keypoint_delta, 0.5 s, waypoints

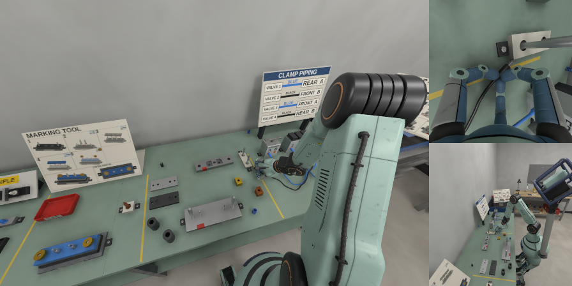R 240 665 455, -35 82 45, 41 -30 86, 6, tips 0 -12 133, 8 5 130, -10 6 133. Base. Head -15 45. Camera 673, 0 71 71, 100 0 0

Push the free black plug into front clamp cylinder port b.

R500473501503499504498502494t500508496i493496497m510494493 B500500500
